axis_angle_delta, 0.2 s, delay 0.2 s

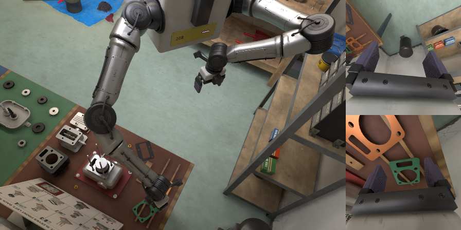R 544 -350 53, 0 0 -100, 98 22 0, 80. L 250 12 319, 0 0 -100, 0 100 0, 94. Base. Camera 774 -526 1164, -44 33 -84, 44 89 12

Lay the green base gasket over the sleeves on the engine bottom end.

right position: 0.0 0.1 -1.5; rotation: 0.04 0.08 1.00 0.1
left position: 0.0 0.0 0.0
base: 0.0 0.0 0.0
